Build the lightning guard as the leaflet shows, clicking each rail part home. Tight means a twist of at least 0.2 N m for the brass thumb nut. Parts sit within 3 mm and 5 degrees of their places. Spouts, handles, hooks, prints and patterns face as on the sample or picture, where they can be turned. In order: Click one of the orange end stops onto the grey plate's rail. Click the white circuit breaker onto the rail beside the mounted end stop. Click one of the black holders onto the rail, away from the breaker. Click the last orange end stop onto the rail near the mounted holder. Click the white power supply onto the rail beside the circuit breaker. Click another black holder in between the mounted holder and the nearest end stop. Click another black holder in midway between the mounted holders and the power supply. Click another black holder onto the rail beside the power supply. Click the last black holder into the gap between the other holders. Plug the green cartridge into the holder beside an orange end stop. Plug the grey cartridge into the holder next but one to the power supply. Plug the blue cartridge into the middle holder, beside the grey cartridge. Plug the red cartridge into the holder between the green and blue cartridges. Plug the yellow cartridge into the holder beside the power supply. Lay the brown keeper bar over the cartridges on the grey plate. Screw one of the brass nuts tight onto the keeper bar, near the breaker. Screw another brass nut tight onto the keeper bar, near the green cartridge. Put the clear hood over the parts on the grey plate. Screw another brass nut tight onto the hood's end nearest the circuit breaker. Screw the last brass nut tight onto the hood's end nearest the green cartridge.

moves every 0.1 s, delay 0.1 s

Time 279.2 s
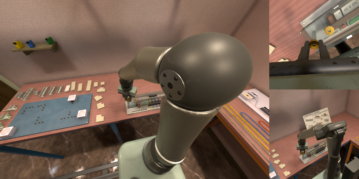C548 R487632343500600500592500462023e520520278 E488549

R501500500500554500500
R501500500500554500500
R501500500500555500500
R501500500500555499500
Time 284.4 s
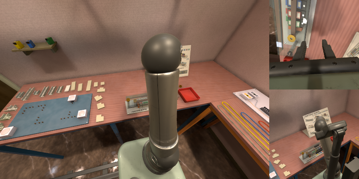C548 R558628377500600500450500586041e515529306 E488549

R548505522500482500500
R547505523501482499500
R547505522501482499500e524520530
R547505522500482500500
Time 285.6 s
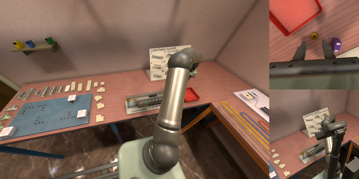C548 R607644401500600500404500527041e547555339 E488549

hold
R499500500500500500500
hold
R500501500
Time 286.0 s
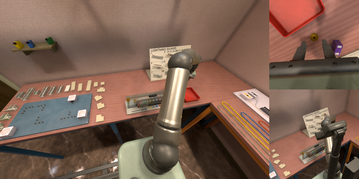C548 R607646401500600500403500525041e548556340 E488549

R500510499
R500520499
R500523500500501500500
R500520500e499509508
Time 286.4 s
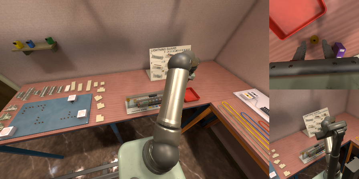C548 R607650401500600500403500525041e548557341 E488549

R500515500
R499510500
R500504500
hold
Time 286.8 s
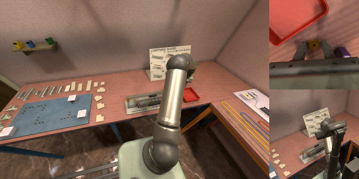C548 R607658401500600500403500526041e548561343 E488549

hold
R500500500500500500460
hold
hold
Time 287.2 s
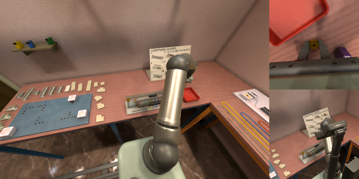C548 R607658401500600500403500526024e548561343 E488549

hold
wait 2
R500492500500497500500
R499484499500494500500
R496480494500490500500
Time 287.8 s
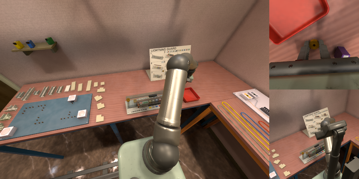C548 R607655401500600500403500522024e548560343 E488549

R491480489500485500500
R487480485500483500500
R484481482499482500500
R484483480499482500500
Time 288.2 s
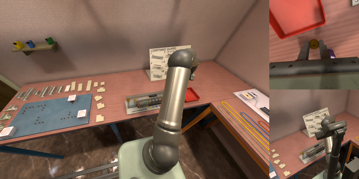C548 R603647395500600500400500500024e546552337 E488549

R483483480500482500500
R483483480500482500500
R483483480499482500500
R483483479499482501500
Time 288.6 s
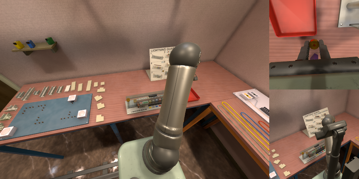C548 R595639386501600500404501472024e542541327 E488549

R482483479500482501500
R482483479500481500500
R483483479499481500500
R483484480499482500500
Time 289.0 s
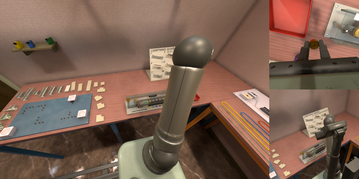C548 R588633378500600500414500449024e539533315 E488549

R483484480500482500500
R483484480500482500500
R484486481500482500500
R485490483499483500500
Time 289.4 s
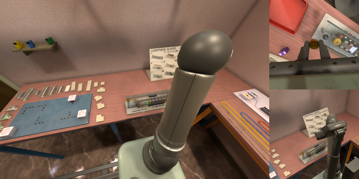C548 R580625368501600500434501425024e536526302 E488549

R488494485499484501500
R492499490500487501500
R496503495500491500500
R498503499
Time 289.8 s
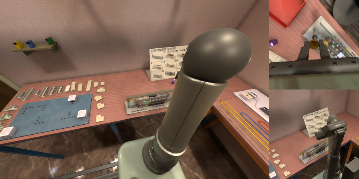C548 R576623363500600500452500412024e535523293 E488549

R500502500
R500500500500500500500
R500500500
R500501500
R500509499
